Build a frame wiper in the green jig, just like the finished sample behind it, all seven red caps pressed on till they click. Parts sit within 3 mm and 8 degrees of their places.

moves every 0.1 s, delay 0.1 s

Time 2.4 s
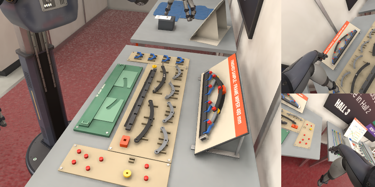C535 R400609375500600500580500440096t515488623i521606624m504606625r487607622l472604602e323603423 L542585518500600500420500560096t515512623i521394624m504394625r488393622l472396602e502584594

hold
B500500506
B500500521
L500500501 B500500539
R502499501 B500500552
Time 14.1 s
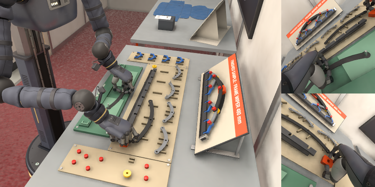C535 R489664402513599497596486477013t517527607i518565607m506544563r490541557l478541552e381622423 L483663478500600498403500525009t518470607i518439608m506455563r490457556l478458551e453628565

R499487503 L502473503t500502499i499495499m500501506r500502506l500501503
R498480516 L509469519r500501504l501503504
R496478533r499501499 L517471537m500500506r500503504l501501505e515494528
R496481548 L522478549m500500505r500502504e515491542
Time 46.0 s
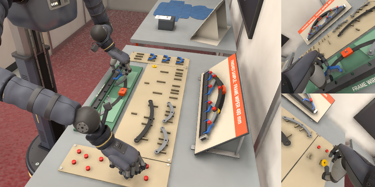C535 R492657367500600500597500474019t517523607i517570608m506544574r490540566l478539559e396579386 L478652497501600500402501522004t518467607i518441608m507455563r489458556l478459551e451627581

L479504444e490504444
L482505451e490500452
L487506464e492498466
L492506477
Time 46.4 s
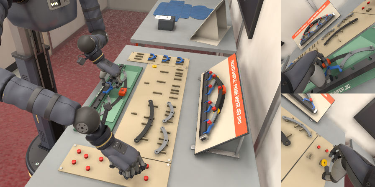C535 R492657367500600500597500474019t517523607i517570608m506544574r490540566l478539559e396579386 L470654472501600500402501522004t518467607i518441608m507455563r489458556l478459551e447630555

L496504489
hold
hold
hold
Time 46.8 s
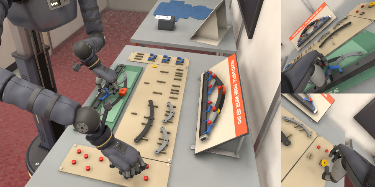C535 R492657367500600500597500474019t517523607i517570608m506544574r490540566l478539559e396579387 L468656466501600500403501522004t518467607i518441608m507455563r489458556l478459551e445629550

hold
hold
hold
R500505500 L500500501497503501500
R500511500 L500501501493506501500
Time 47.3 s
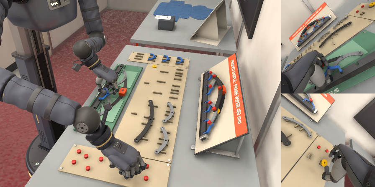C535 R492657367500600500597500474019t517523607i517570608m506544574r490540566l478539559e396579387 L468656466500600499403501523004t518467607i518441608m507455563r489458556l478459551e445629550

R500512500 L501501502492508501500
R500510500t500504500i500496500 L501501502492508501500
R500507500t500505500i500495500
Rt501505500 L500502500
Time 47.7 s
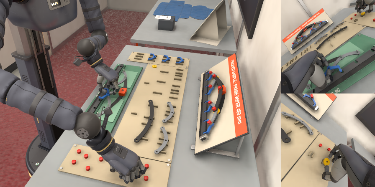C535 R492662367500600500597500474016t517525607i517568608m506544574r490540566l478539559e398581388 L468656466498599488406502533004t518467607i518441608m507455563r489458556l478459551e447630558

R500501500i501495500 L499504499
Ri501495500 L499506500
Rt500501500i501495500 L500504500
Rt500499499i500499499 L501503500
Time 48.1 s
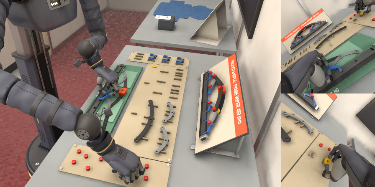C535 R493663367500600500597500474010t518528607i518563608m506544574r490540566l478539559e398582388 L468658466498599488406502533004t518467607i518441608m507455563r489458556l478459551e447630559

Rt500502498i500498498m500500498r500500498l501500499 L500503500
Rm500500497r500500497l501500497 L500504500
Rt500504499i500496499m500500497 L500504500
Rm500500497r500500497 L500504500
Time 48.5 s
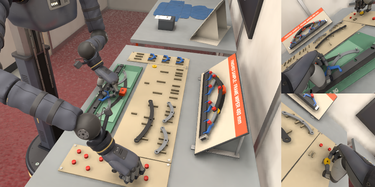C535 R493663367500600500597500474010t518529606i518563607m506544572r490540563l479540557e398582388 L468659466498599488406502533004t518467607i518441608m507455563r489458556l478459551e447630559

Rt500504499i501495499m500500497r500500497l500500498 L500503500
Rt500505498i501494498m500500497l500500498
Rm500500497r500500497l500500498
Rm500500497l500501498
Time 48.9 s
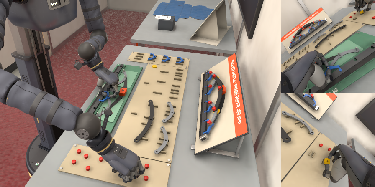C535 R493662367500600500597500474009t517529607i518563608m506544568r491540560l479540555e398582388 L468660466498599488406502533004t518467607i518441608m507455563r489458556l478459551e447630560

Lt500496498i501506497
Rm500500497r499501498l500501498 Lt500499499i500502499
R500500501 L500500500t500501500i500499500
R498493506 L500499500t500503501i500498500
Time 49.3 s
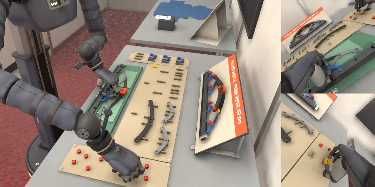C535 R493662367500600500597500474009t517529607i518563608m506544565r490541558l479541553e398582388 L468660466498599488406502533004t518467607i518441608m507455563r489458556l478459551e447630560

R496486515t501505497m500501498r500501499l500501499 L501497500t500504500i500496500
R492482532 L500491501t500505501i499495500
R487483547500499500500 L502485504t499504500i499494500m500501505r500500502l500501504
R484487556i501493497r500501499 L513483518500501500500t499502500m500502507r500502506l500501503e513498514
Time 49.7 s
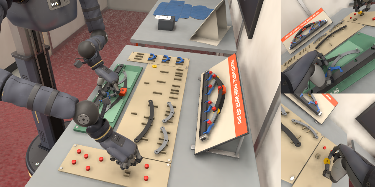C535 R490657377500600499597500474009t518530606i518563608m506545562r490542557l478542551e393580386 L468658466498599488406502533011t518472607i518436608m507455563r489458556l478459551e447630559

R483490559 L526485534501501500500m500502507r500500505l501502506e520495530
R484493560 L535490544502501500500i500500499m499500506r500501502l500500503e521493541
R485495561 L538495548502501500500r500500502l500499503e520489546
R484497561501499500500 L539497549502501500500m500499503r500500502l500500502e519486550
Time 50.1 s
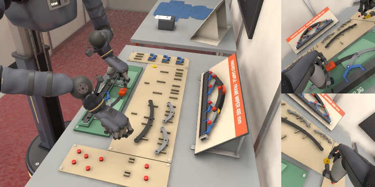C535 R481652406500600499597500475009t518530606i518563608m506545562r490542556l478542551e384581386 L482652484498599490406502535013t517473607i517434608m506457572r490459562l478460557e456627576

R483498560 L538498549502501499500r500500502e518481550
R483500560 L538499549502501499500r500500502
R484501559 L539499549502501500500r500500502l501500501
R485502555e512520511 L540500550502501500500l501500501
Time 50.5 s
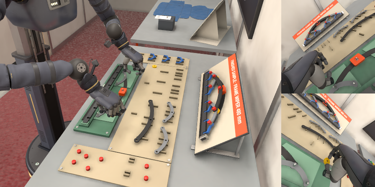C535 R475652429501600500597499475009t518530606i518563608m506545562r490542556l478542551e385586388 L496651503499600493407502536013t517473607i517434607m507457574r490459564l478460558e461620592

R487504548 L539501550r500500501
R491506534 L539501549502501499500r500501501l500501501
R494507522 L539501548e509461538
R497505510500499501500 L539502549502501500500
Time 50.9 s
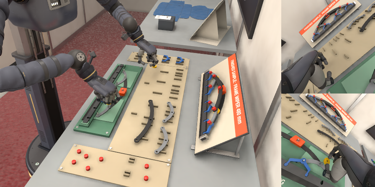C535 R469654447501600500597499475009t518530606i518563608m506545562r490542556l478542551e389595394 L513652525499600495407501538013t517473607i517434607m507457574r490459566l478461560e465606612

R499502503 L539503549502501500500
L539504549502501499500
L538504548
L535505544501501500500
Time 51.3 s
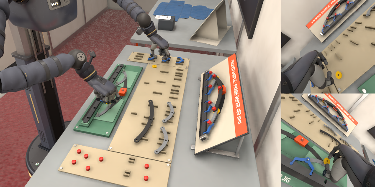C535 R469655448500600500597500476009t518530606i518563608m506545562r490542556l478542551e390597395 L530653547500600498408501539013t517473607i517434607m507457574r490460566l478461560e468590625

L531506539502501500500
L523507529
L514507518501500499500
L506505508
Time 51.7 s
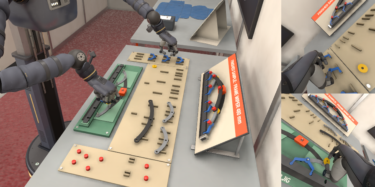C535 R469655448500600500597500476009t518530606i518563608m506545562r490542556l478542551e390597395 L542656562500600500408500540013t517473607i517434607m507457574r490460566l478461560e469581629

hold
L499500500
hold
hold
hold
